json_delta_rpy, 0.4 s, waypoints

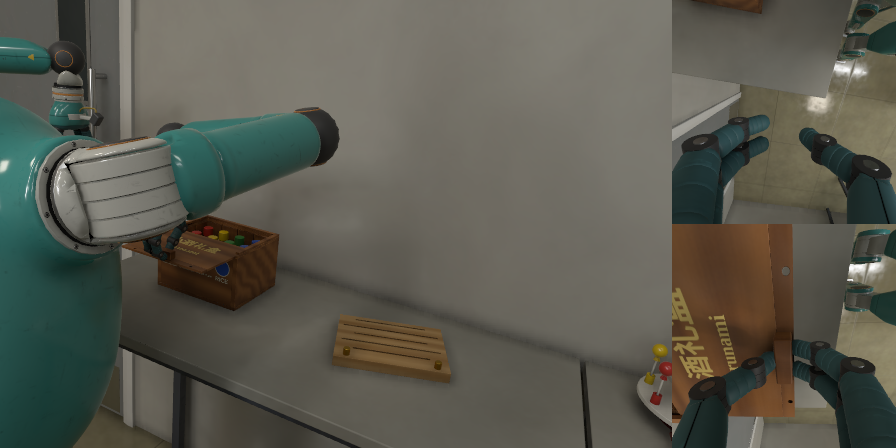R 376 40 152, 4 14 -99, -100 -1 -4, 10, tips 0 -14 145, 12 13 146, -12 13 146. L 393 331 270, 0 -1 -100, -99 -12 0, 28, tips 0 23 145, 12 -22 147, -12 -22 146. Base. Camera -352 -644 541, 88 37 -29, 42 -90 12

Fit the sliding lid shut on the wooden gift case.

{"right": {"position": {"x": 77.5, "y": -0.5, "z": 0.5}, "rotation": {"roll": 0.1, "pitch": -0.4, "yaw": -0.2}, "grip": 0.00, "thumb": {"thumb_x": 0.0, "thumb_y": 27.5, "thumb_z": -15.8}, "index": {"index_x": 0.0, "index_y": -22.0, "index_z": -10.4}, "middle": {"middle_x": 0.0, "middle_y": -21.2, "middle_z": -10.2}}, "left": {"position": {"x": -0.1, "y": 0.0, "z": 0.1}, "rotation": {"roll": 0.0, "pitch": -0.1, "yaw": -0.1}, "thumb": {"thumb_x": 0.0, "thumb_y": -0.7, "thumb_z": -0.1}, "index": {"index_x": 0.0, "index_y": 0.4, "index_z": -0.1}, "middle": {"middle_x": 0.0, "middle_y": 0.8, "middle_z": 0.0}}, "base": {"forward": 0.2, "left": 0.0, "turn_left": 0.0}}
